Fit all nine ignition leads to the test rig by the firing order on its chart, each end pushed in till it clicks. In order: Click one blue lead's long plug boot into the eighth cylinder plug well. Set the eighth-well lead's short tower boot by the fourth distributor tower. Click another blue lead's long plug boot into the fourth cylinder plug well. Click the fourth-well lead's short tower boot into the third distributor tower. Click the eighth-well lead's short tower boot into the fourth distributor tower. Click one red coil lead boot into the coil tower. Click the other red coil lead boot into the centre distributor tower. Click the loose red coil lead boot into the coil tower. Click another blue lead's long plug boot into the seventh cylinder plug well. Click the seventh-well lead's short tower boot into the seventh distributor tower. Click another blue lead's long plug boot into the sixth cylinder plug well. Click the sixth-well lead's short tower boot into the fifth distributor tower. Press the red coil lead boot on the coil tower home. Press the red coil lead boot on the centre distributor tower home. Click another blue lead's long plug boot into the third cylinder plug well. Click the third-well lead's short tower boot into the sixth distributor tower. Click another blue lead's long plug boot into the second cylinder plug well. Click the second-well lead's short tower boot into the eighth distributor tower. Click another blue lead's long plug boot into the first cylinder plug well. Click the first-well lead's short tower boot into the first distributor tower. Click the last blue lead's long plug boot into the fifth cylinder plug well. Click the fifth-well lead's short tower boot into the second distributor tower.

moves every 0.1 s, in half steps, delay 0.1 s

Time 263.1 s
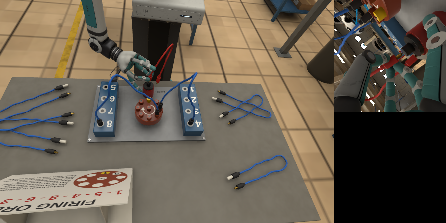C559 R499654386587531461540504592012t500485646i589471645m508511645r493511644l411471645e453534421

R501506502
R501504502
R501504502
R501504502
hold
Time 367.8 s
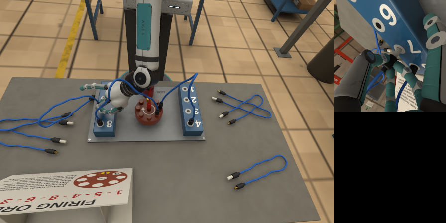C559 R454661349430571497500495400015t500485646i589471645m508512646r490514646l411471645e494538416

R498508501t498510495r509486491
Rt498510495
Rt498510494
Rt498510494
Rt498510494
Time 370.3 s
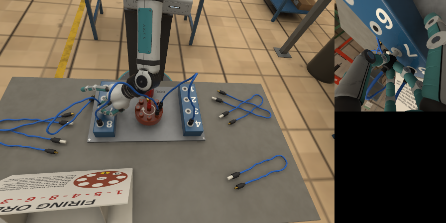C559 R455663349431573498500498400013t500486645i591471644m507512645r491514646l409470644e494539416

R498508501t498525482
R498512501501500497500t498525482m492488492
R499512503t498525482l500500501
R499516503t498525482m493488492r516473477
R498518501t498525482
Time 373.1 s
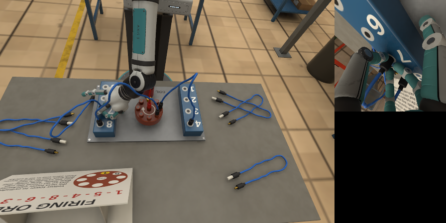C559 R455667348437577499500499400020t500481645i585471647m507514644r487516646l411471645e493541415

R520468508497500499500
R520458513497500486500i499499500
R520452522501500470500t500499501i506496496m503502501r500501500l491497495
R508450534502498463500t500498501i512494492m504503502r500501501l487496492
R492454551501498462500t500498501i515494490m504503502l487496492
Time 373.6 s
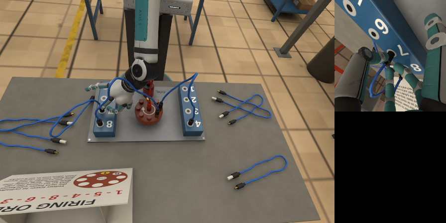C559 R461658352448586499501499400022t500481645i594470643m509515645r487516646l406470643e491527424

R473458571501500462500i514495490r500501501l487496491
R456462588501500462500t500499501i510497492m502501501l489496491
R448464594501500462500i506498495l492497493
R448464594501500462500i504499497
R455468585501500466500i502499498l497499497
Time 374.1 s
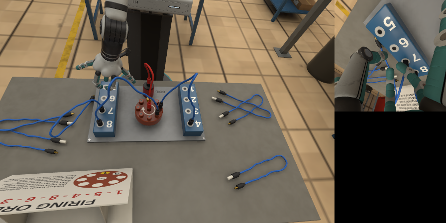C559 R453647373481598499501499400026t500479647i611464631m512517646r487517647l389464631e478509443

R463476565500500473500
R478486542500500482500
R491494518
R498498505
hold
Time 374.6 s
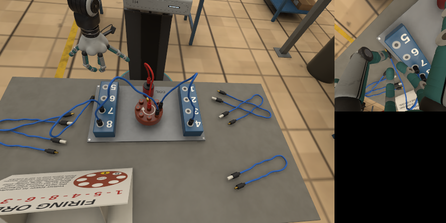C559 R447643385499600499501499400026t500479647i612463629m512517646r487517647l387463629e473506450

hold
Rt500496501i499500501m502503501r498503501l501501501
Rt500480505i493502506m512517505r488516505l507503506
Rt500460506i483506513m526536506r474536506l517506513
Rt500446501i477508515m534547500r466547500l523507515
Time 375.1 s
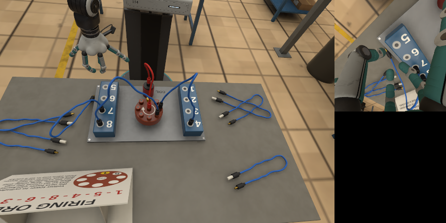C559 R447643385498600499501499400066t500458652i606465635m524533652r476533652l394466635e473506450

Rt500454495i480507512m529540495r471540494l520506512
Rt500470493r483524493
Rt500486496
Rt500494498
Ri499500500
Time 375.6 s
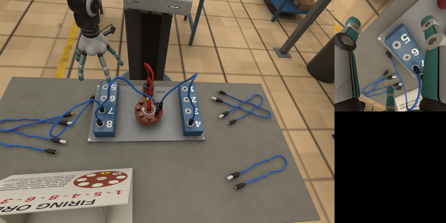C559 R447643385498600499501499400158t500409647i586472647m552572647r448572647l413472646e473506450

Rt500501500
R495502498502496499500t500507500i496501500m498498500r502497500l504501500
R484508490505488497500t500511500i493502500m496495500r504495500l507502500
R475514481506480495500t500512500i491503500m495493500r505493500l509503500
R472518476507474492500t500509500i491503500m494492500r506492500l510503500
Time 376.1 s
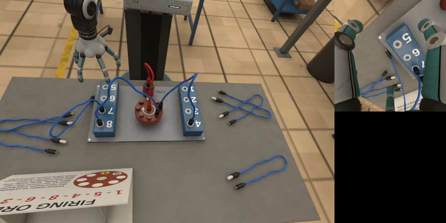C559 R444645383500600502510502401148t500420647i578474647m548567647r451567647l421474647e471509447

R472520474507470492500t500506500i491503499m494492499r506492499l510503499
R469524473507466492500t500505500i490503500m494492500r506491500l510503500
R468528471506464490500t500504500i490503500m494492500r506492500l510503500
R473530471507462488500t500505500i490503500m494492500r506491500l510504500
R475532472506458486500t500506500i489504500m494491500r507491500l511504500
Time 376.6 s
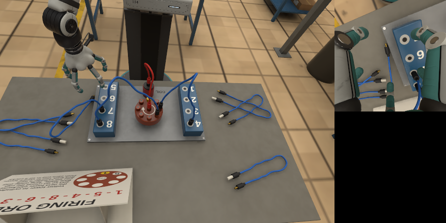C559 R437651375507599510538507408123t500429647i565479647m540556647r460555647l435479647e464517438

R478534473504458485500t500508500i489504500m494491500r507491500l511504500
R481536476504458485500t500508500i489504500m494491500r507491500l511503500
R487538478503458483500t500508500i489504500m493491500r507491500l511503500
R489538478502458481500t500508500i489503500m493491500r507491500l511504500
R493536481500460482500t500508500i489503500m493490500r507490500l511504500
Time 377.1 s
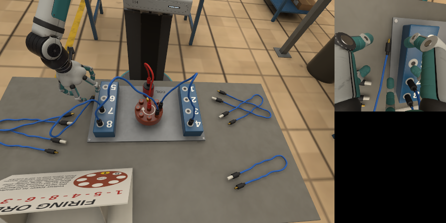C559 R432663368518596521575500434090t500441647i547485647m530541647r471541647l453485647e456537425

R497534486500462482500t500509500i489503500m493490500r507490500l511504500
R499534489499466485500t500510500i489504500m493490500r507490500l511504500
R502530490497470486500t500511500i489504500m493491500r507491500l511504500
R503526492497474486500t500511500i489504500m493491500r507491500l511504500
R502518495499482489500t500511500i488504500m493491500r507490500l512503500
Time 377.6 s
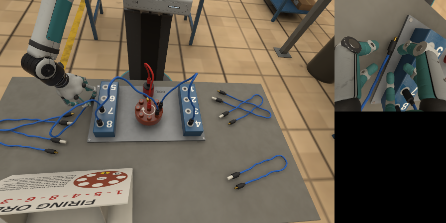C559 R432672364525593527591487461056t500457647i531490647m519527647r481526647l469490647e453551419

R502506499500492496500t500511500i494502500m496495500r503495500l506501500
Rt500511499i495502499m496495499r503495499l505501499
Rt500511499
Rt500503499i494502498m497495498r503495498l505502498
Rt500510495i482505491m489485491r511485491l517506491
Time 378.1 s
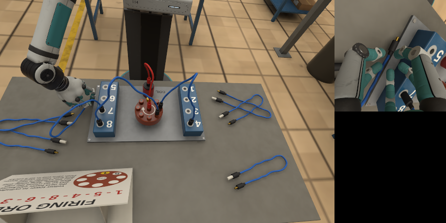C559 R432673364526592528592485464033t500473646i522493646m514519646r486519646l478492646e452553419

Rt500501500i500500501m500499500r500500501l500500501
Rt500501501i505498502r497504502
R503498501t500499503l492497504
Rt500503499i496502497m497496498r503496497l505502497
Rt500512493i481506489m488484489r512484489l519506488
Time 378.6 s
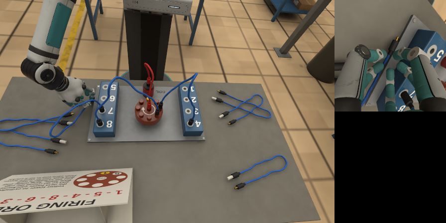C559 R432673364526592528592485464028t500476646i520493645m512517646r488517645l480493646e452553419

Rt500501500i500500501m500501500r500500501l500501500
R501500502t500497503i508497504m505508504r495507504l491497504
R500508500l488497506
R503514496
R505518496
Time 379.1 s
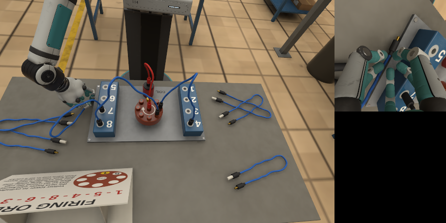C559 R432675363526592528592485464029t500477646i521493646m513519646r487518646l478493646e452554418

R503518496
R503518496m501500500
R503516496
R504510498
hold
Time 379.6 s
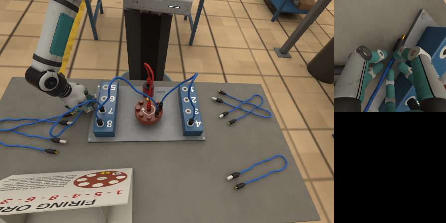C559 R433679362526592528592485464030t500477647i522493646m514519646r487518646l478493646e452559417

hold
hold
Rt500504500i498501500m498498500r501498500l503501500
Rt500505500i497502500m497496500r502497500l504501500
Rt500505500i496502500l504501500
Rt500505500i496501500m497496500r503497500l505501500
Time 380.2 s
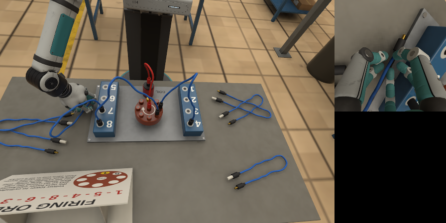C559 R433679362526592528592485464023t500481647i519494646m512516647r488516646l481494647e452559417

Ri496501500m497496500r503497500l505502500
Rt500501500i499500500m500499500r500499500l501500500
Rt500507496i491503495m494492495r505492495l509503495
Rt500513493i482506490m489485489r511485490l518506489
R498492505499504503500t500515491i479507487m487483487r513482487l521508486
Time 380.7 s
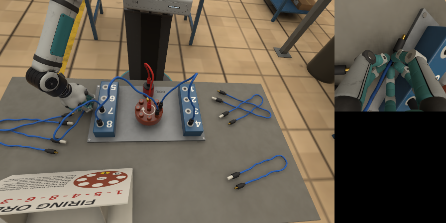C559 R433679362526592528592485464006t500490644i513496644m506508643r493512644l488495644e452559417

R499480512496510506500t500512493i481506488m490487489r511483488l519508487
R497472517495516507500t500507496i488504492m494492494r506489493l512506492
R497470521495518507500t500506497i489503493m495493495r505490494l511506493
R497470526495518509500t500505497i491502494m495494495r505491494l510505494
R499472530495518509500t500504497i493502496m496495496r504492495l509505495
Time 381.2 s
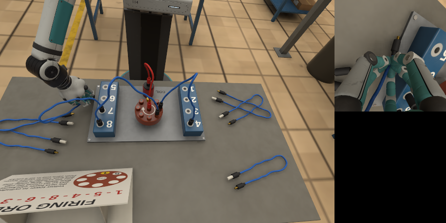C559 R432674365523595522588489454003t500491644i509497643m505507642r495510643l490495644e453549420

R499474534495516509500t500503498i495502497m497497497r503494496l507504496
R499478534495516507500t500502499i497502498m498498499r502495498l505504497
R501484533495518507500i497502498r501495498
R501490533497518508500m498498499
R502496526498512505500t500502499i497501498m499498499r501495498l504503497
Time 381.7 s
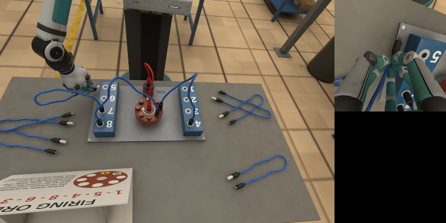C559 R432669374518598513579493439005t500490644i511496644m505508643r494511644l489495645e454533428

R503504514499506503500t500501500i498501499m500499500r500496499l503503498
R503510505t500495502i503499503m505506504r496502502l497501502
R504514503r496502503l496501503
R503510501m503504503
Rm501501501
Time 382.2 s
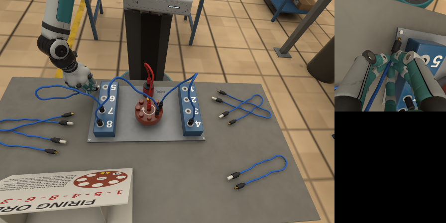C559 R432671376517598512577494437015t500485646i514495647m509513647r490514647l484495648e454534428

Rr499499500
Rl501502499
Rr500498500
hold
Rr500498499l502501499
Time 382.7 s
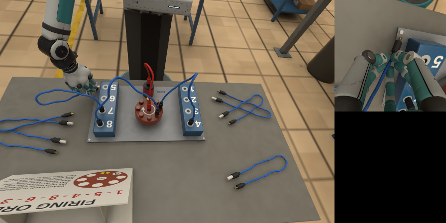C559 R433671376517598512577494437016t500485646i514495647m509513647r490514648l484495648e454534428

Rl502502499
Rr500498498l502502498
Rr500497499l502502498
Rr500497499
Rl502502499
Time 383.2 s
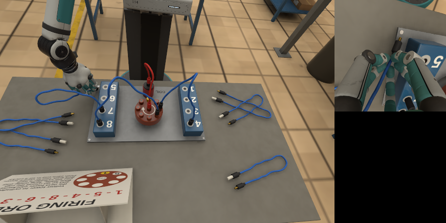C559 R433671376517598512577494437015t500485646i514495647m509513647r491513647l485495647e454534428

Rr500497499
hold
Rm499499500r501497499l502502499
Rt500503501i496501500m497496500r503496500l504502500
Rt500504501i495502500m496495500r503495500l505502500
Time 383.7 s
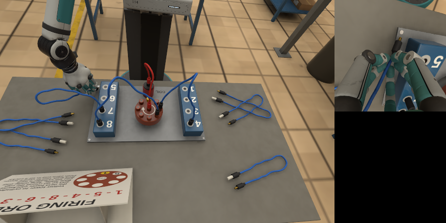C559 R433671376517598512577494437013t500486647i514495647m509512647r492513647l486495647e454534428

Rt500505500i495502499m496495499r503494499l505503499
Rt500506500i494502500m496494500r504493499l507504499
Rt500507499i493502501m495493501r505492500l507504499
Rt500507499i492503501m495492500r505491500l509505500
Rt500509498i490503498m494491497r502495497l511505499
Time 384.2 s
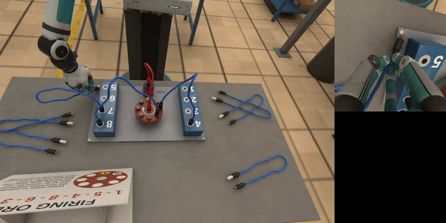C559 R433671376517598512577494437007t500490649i510497650m506509651r493511651l488494650e454534428

Rt500510499i490503497m494491496l512506497
R499490503t500510497i490503496r506489495l511505495
R499478503t500512493i484505493m490485492r511482493l518507492
R502466504497504504500t500516489i477506487m486479487r514476488l524508487
R502458504496512506500t500518488i475508486m485477485r515474485l526510485
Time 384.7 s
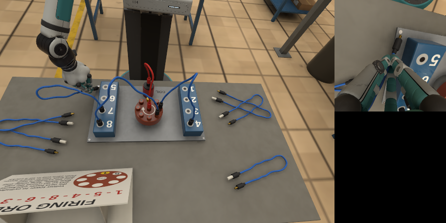C559 R432667376516598511576494436003t500492650i509498651m505508651r496510652l490494652e455531430

R504448503494522510500
R505438502490534516500t500518490
R515436499490540520500
R527440496490542520500
R534446492489540519500
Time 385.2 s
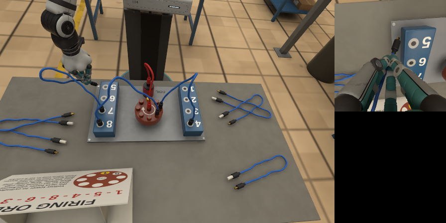C559 R435652375503600500553498415002t500492649i508497651m505507651r496509651l490494652e464516440

R538454490491536518500
R530468492493526512500
hold
R501496502
hold
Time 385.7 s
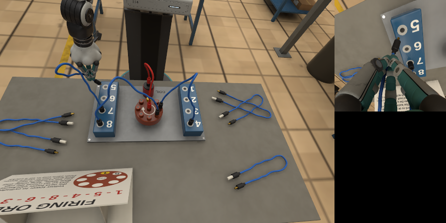C559 R441645373493600495536497407002t500492649i508497651m505507651r495509652l490494652e471510444

hold
hold
R502500504498502501500
R510502511493510512500
R520502519486518522500
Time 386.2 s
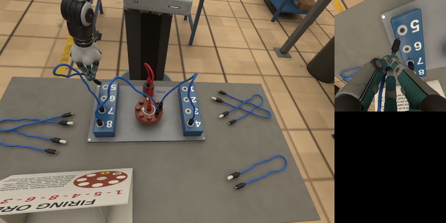C559 R441646374489599493534497406002t500492649i508497651m505507651r495509652l490494652e472509445

R524500522485518523500
R520500519486516520500
R519502515486514518500
R517504516486514518500
R517508516486516518500
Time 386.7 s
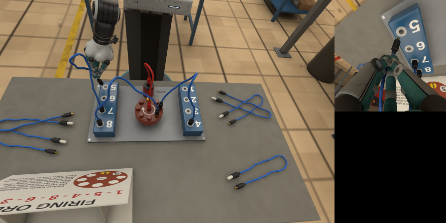C559 R447646379469593483521489403002t500492649i508497651m505507651r496509652l490494652e480506448

R516512514486516518500
R512510512491510513500
R505504506495504507500
Rt500517490
hold
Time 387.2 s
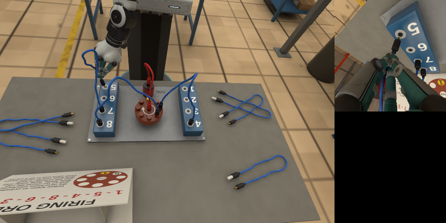C559 R449648380458588479514484402002t500492649i508497651m506507651r496509651l490494652e483506447

hold
hold
hold
hold
hold
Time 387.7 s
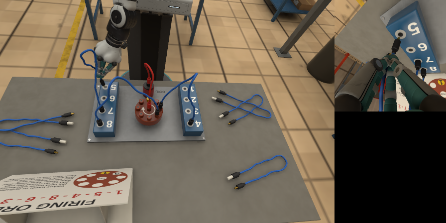C559 R449648380458588479514484402002t500492649i508497651m505507651r496509651l490494652e483506447

hold
R502500504
R504502505
R505504506
R504506505
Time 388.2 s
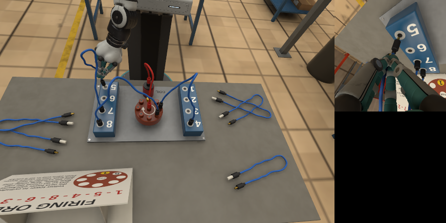C559 R450649381458588479515484402002t500492649i508497651m505507651r496509651l490494652e483506446

R502506504
R499506503
R498506501
R498506501
R499506503
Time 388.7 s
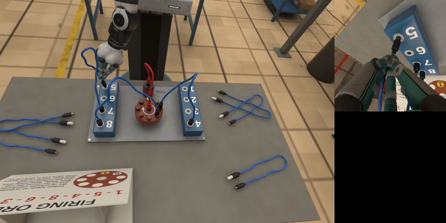C559 R450651381458588479515484402002t500492649i508497651m505507651r496509651l490494652e483508444

R499508503
R499508503
R499506503
hold
hold
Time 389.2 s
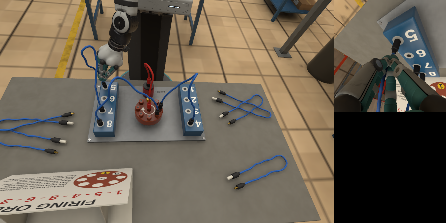C559 R450653381458588479514484402002t500492649i508497651m505507651r496509651l490494652e483509443

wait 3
Rt500515491i478507488m486481487r513479487l523511487
Rt500507494i488504493m492490492r507488492l513508492
Rt500498497i502499497m499500495r499498496l501503495
Rt500495498i507498498m502503495r496502496l496502495
Rt500495499i508498497m502503496r496502495l497502494
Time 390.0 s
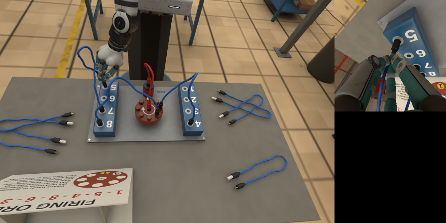C559 R450653381458588479514484402007t500490647i511496650m507509649r494511650l488493650e483509443

Ri503499496r497501494l498503494
Ri500500497r498500495l500503495
Ri498500499
R498500501504502494500t500501499m499499499r498501499l499501499
R495504498508502485500t500505498i494502497m496494497r502496499l504501499
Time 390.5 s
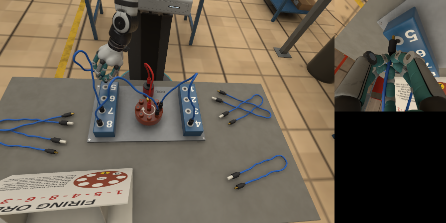C559 R450654381460589480514485402012t500487646i513495646m508511646r491513644l485496644e483509443

R494506496512500479500m496494496l505501499
R494508496513500476500t500504498r503495499
R494510496513500476500
R495518498513500476500t500503498i496502498m498496498
R496528500510500475500t500504498i495502498r502495498l505501498
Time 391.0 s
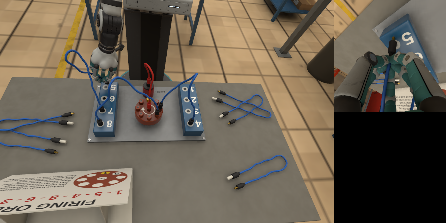C559 R449656380477597490511493401007t500489645i510497645m505508644r492512645l487496644e478510442

R498528505506500481500t500504498i495501497m497494497r503494497l506502497
R500520509505500491500t500504498i496500498m497493496r505492496l508501496
Rt500505497i495500497m496491494r506491494l510501495
Rt500506496i494501497m496489493r507490493l511501494
Rt500507496m495488493r508489493l512501494
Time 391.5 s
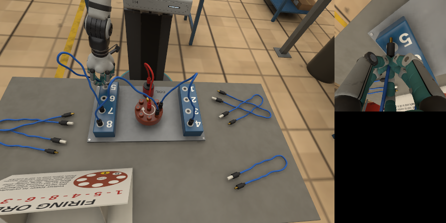C559 R449659379488599494510495401007t500490645i506499642m503509645r492512645l487498644e473513439

R503508512i493501496
hold
Ri494501497m495489493
Rt500496502i508497505m504501502r498502502l497497502
Rt500499500i505498503m502498500r500499500l500498500
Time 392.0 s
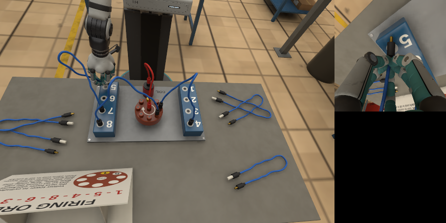C559 R449659379488599494510495401008t500489645i507498642m503509645r491513646l486498645e473514439

Rt500504498i499500500m498493497r504494496l506500497
Rt500507497i497500499m496492495r506491495l508502496
Rt500505498i499500501m498494497r504494497l505501498
Rr504495497
Rr504494497
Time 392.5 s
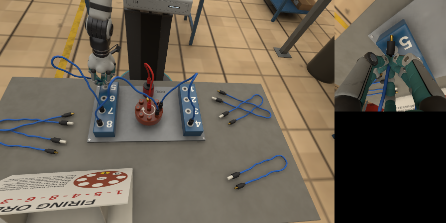C559 R449660380488599494510496401008t500489646i506498643m504509645r491513646l487496645e473514439

Rm498494497
hold
Ri499500500l505502497
hold
Ri501500500m499495497r503495497l504501498
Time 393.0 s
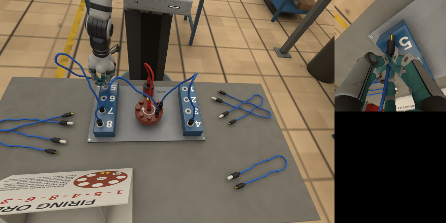C559 R449660380488599495510496401008t500489646i506498643m504508645r491512646l487496645e473514438

Rt500503499i502499501m500496498r503496497l503501499
Rt500502499i502499502m500497499r502497498l502501499
hold
Ri502498502m500497499r502497498l501500499
Rt500504498i499500500m498493496r504494496l505501497
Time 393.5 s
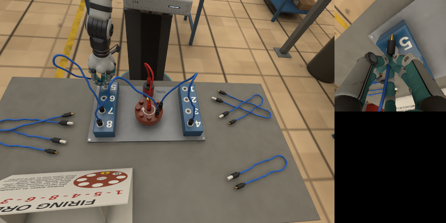C559 R449660380488599495510496401009t500489646i507498643m504510646r491513647l486496645e473514438

Rt500506497i497501499m496491495r506492495l508502496
Rt500504498i499500500m498493496r505493496l506502497
hold
Rt500504498i499500500
hold
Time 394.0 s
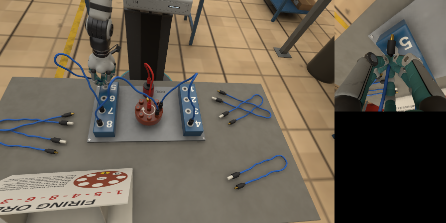C559 R449660380488599495510496401008t500489646i507498643m504509646r491513646l487496645e473514438

R499496503
R501486502
R501478502
R499474503t500505497i498501499m498493496r504493496l506502497
R499468503t500506496i496501498m497492495r505493495l507503496
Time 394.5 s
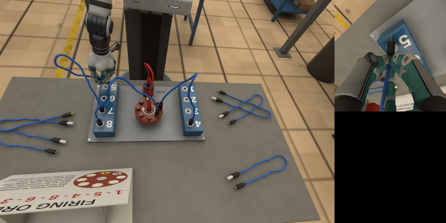C559 R450656380488599495510496401007t500489646i507498643m504509646r492512646l488495645e474512441

R498460501t500505497i498501499m497493496r504494496l505503497
R499456503t500504498i499500500m498494497r502496497l503502498
R498454501
R498466501
R500484500
